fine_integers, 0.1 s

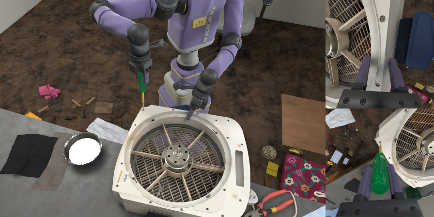R 250 -358 1018, 0 0 -100, 94 35 0, 27. L 351 -207 831, 12 -46 -88, -68 61 -41, 33. Camera 843 -578 1636, -55 28 -78, 45 89 0
24970,-35785,101815,17965,25754,18,2693,35059,-20670,83131,11370,-27603,7518,3259

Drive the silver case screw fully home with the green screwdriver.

24668,-36203,101834,10956,29460,13,0,35093,-20660,83011,11389,-27614,7633,0
